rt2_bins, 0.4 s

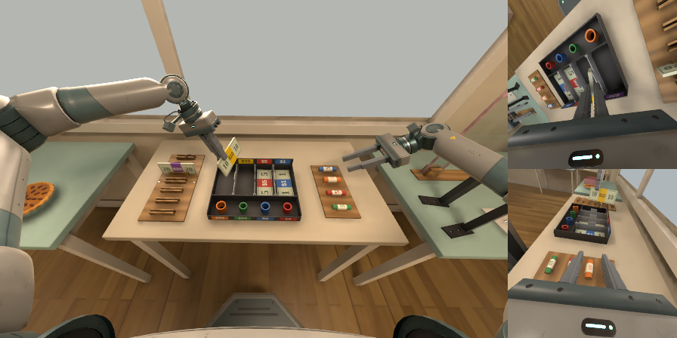R 600 -366 121, 1 87 -50, 100 -1 0, 44. L 597 117 159, -7 -41 -91, 32 86 -41, 7. Base. Head 0 47. Camera 136 -1 584, 68 0 -73, 0 -100 0

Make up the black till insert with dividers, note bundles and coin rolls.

0 128 128 128 128 128 128 167 105 87 106 118 142 172 255 128 128 128 128 128
